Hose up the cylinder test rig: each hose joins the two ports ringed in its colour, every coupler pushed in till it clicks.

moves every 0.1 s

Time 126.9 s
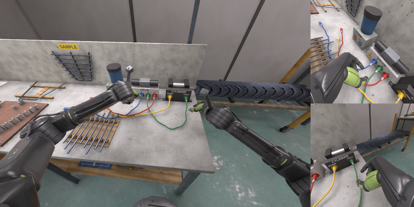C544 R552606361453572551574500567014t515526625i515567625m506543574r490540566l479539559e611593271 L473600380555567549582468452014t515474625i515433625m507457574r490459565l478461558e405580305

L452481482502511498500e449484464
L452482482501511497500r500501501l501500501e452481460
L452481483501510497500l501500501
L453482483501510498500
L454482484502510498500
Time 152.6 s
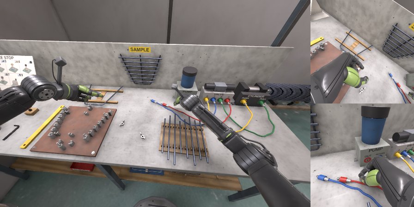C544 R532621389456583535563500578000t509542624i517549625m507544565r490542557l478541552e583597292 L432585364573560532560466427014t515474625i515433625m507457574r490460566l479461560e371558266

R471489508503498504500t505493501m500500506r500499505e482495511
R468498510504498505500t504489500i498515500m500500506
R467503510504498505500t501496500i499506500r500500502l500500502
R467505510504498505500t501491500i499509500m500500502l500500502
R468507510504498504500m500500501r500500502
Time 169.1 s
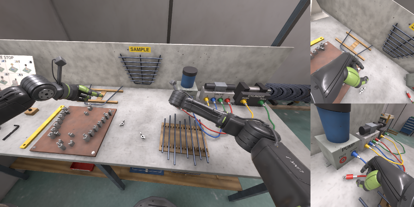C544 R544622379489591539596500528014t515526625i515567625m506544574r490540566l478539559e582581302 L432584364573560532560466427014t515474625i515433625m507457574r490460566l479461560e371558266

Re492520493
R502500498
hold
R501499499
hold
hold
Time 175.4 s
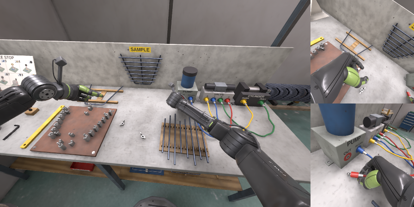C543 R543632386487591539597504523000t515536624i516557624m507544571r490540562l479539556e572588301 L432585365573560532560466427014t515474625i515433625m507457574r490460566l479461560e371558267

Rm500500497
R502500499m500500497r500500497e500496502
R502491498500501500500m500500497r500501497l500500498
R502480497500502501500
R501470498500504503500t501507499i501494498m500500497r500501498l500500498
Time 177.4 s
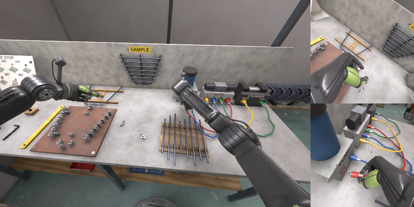C544 R547623387480588544596526492000t515536624i516558625m506544565r490542558l479541553e570585303 L432585364573560532560466427014t515474625i515433625m507457574r490460566l479461560e371558266

R502499499
R505501504
R507502508
R505501506
hold
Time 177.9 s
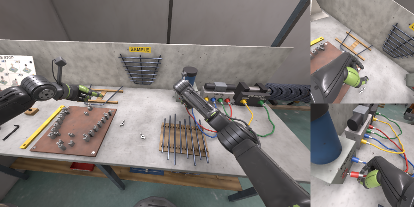C544 R549624390480588544596526492000t515536624i516558625m506544565r490542558l479541553e569584304 L432585364573560532560466427014t515474625i515433625m507457574r490460566l479461560e371558266

hold
hold
hold
R500498501
R499498502
R499497503
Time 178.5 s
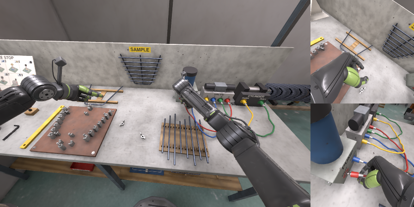C544 R548624391480588544596526492000t515536624i516558625m506544565r490542558l479541553e568583304 L432585364573560532560466427014t515474625i515433625m507457574r490460566l479461560e371558266

R500498503
R501498503
R501499502
hold
Rt502506498i501493498
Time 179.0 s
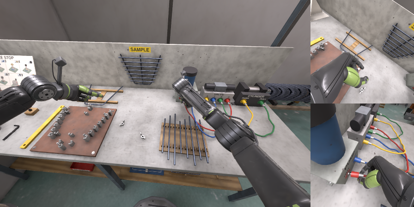C544 R548624392480588544596526492000t514536624i516558625m506544565r490542558l479541553e567582305 L432585364573560532560466427014t515474625i515433625m507457574r490460566l479461560e371558266

Rt502507498i501492498r500501499l500500499
Rt502508498i501491497m500501499l500501499
Rt503509497i502489496m500501498r500501498
Rt503510497i502488496l500501499
Rt503511497
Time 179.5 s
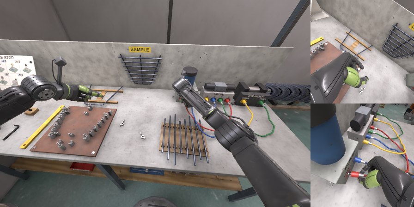C544 R548624392480588544596526492000t514537624i516557625m506545563r490543557l478542552e567582305 L432585364573560532560466427014t515474625i515433625m507457574r490460566l479461560e371558266

hold
hold
R499498500
R496498500
R494497500
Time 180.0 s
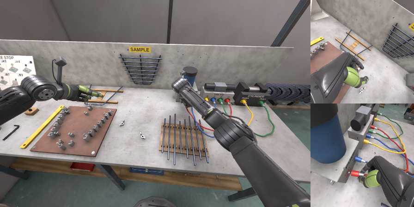C544 R547624392480588544596526492000t515541623i516554624m507545563r490543556l478542551e566582305 L432585364573560532560466427014t515474625i515433625m507457574r490460566l479461560e371558266

R494497501t503509497i502489496
R497497502t501508497
R499498503t501508497
R499498504500501500500
R499497504500502500500
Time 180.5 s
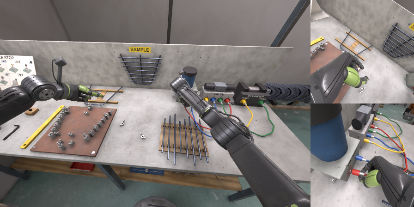C543 R545624394481588543596526490000t514543622i516554624m507545563r490543556l478542551e563581307 L432585364573560532560466427014t515474625i515433625m507457574r490460566l479461560e371558266

hold
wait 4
Rt503513495i503484494
Rt504518492i504480491
R500497503501500500500t504519492i504479490
R499497505501501500500
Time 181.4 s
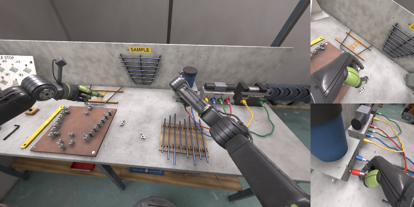C543 R545624394481588543596526489000t514545622i517553624m507545563r490543556l478542551e562580307 L432585365573560532560466427014t515474625i515433625m507457574r490460566l479461560e371558267

R498496507500504500500t504518492i504479490e486485506
R497495510499506500500e478478507
R497494512500505500500e474477507
R497494513e477480505
R498491514502500500500t505517492i504477489e476478505
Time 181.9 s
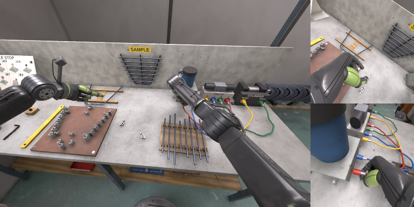C543 R544624396485590541595525480000t512547621i516555625m507545563r490543556l478542551e553572310 L432584365573560532560466427014t515474625i515433625m507457574r490460566l479461560e371558267

R498490515
hold
hold
R499489511i505473488
hold
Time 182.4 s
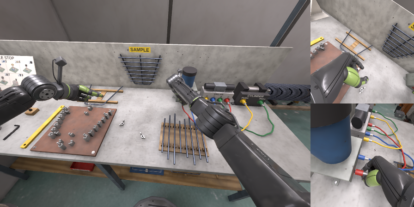C543 R544625398485590542594526479000t507550619i516558626m506545563r490543556l478542551e547569311 L432584365573560532560466427014t515474625i515433625m507457574r490460566l479461560e371558267

hold
R501493508
R504496508
R505496507
hold
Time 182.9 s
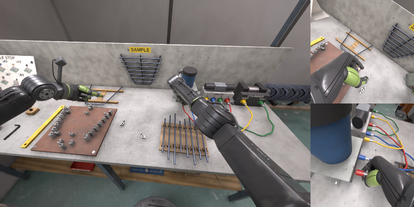C543 R545626399484589542595526480000t505549619i516556625m507545563r490543556l478542551e548569311 L432584365573560532560466427014t515474625i515433625m507457574r490460566l479461560e371558268

hold
hold
hold
hold
R501497508
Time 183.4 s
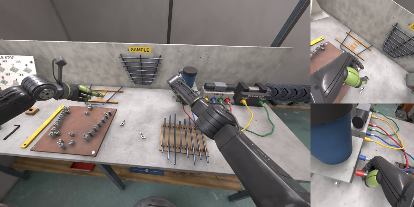C543 R545626399485589542595526480000t505548620i516554625m507545563r490543556l478542551e549570311 L432584365573560532560466427014t515474625i515433625m507457574r490460566l479461560e371558267

R501499508e461477497
R500497505e470482497
R501495502
hold
hold
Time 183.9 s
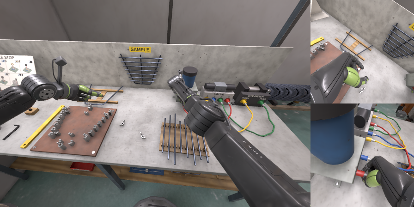C543 R545627400484589543595526481000t505548620i517553624m507545563r490543556l478542551e538564310 L432584365573560532560466427014t515474625i515433625m507457574r490460566l479461560e371558267

hold
hold
R501496502e523509502
R502497497e546522503
R505498492501498500500
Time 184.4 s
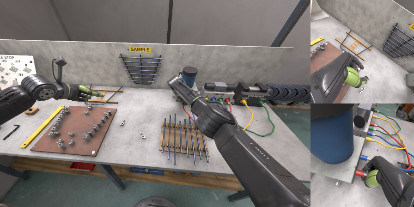C543 R545627399484589543595526482000t507547621i517552624m507545563r490543556l478542551e548569310 L432584365573560532560466427014t515474625i515433625m507457574r490460566l479461560e372558267

R507498488501496501500
R507498486502494500500
R507498487502493500500i504482491
R507497491502495500500i503483491
R507498494
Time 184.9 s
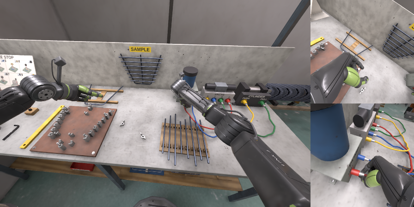C544 R547627394480587544596526492000t508546621i518546622m506545563r490543556l478542551e566577307 L432584364573560532560466427014t515474625i515433625m507457574r490460566l479461560e371558265

R507498497500499500500i503485492
hold
R506498498
hold
R505498498t509515494i502489494
R503497498t508500499i500503499m500499505r500500503l500499501
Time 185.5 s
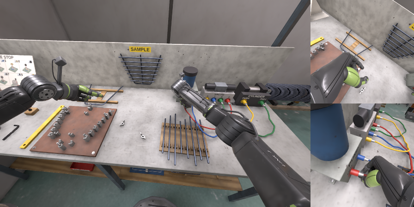C544 R547627394480587544596526493000t508546621i518546622m506545563r490543556l478542551e567577307 L432585364573560532560466427014t515474625i515433625m507457574r490460566l479461560e372558266

R501497498t507484503i498518503m500499508r500497505l500499504
R500497498t507479503i497523503m500499506r500498505l501498505
R499497499t506480503
R499498499m500500502r500500502l500500502
R500498499t500496500r500500502l500500502
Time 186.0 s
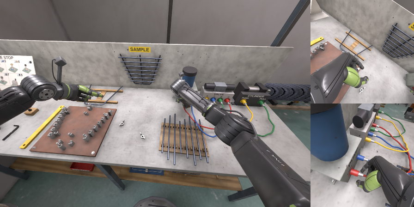C544 R546627394480588544596526492018t515524624i515569625m507544570r490541562l479540556e565577307 L432584364573560532560466427014t515474625i515433625m507457574r490460566l479461560e371558266

R501498498m500500502r500500502
R502493495m500500502r500500502l500500502
R504486491r500500502
R505477486501499500500m500500502r500500502l500500501
R504468480503495502500t500501500
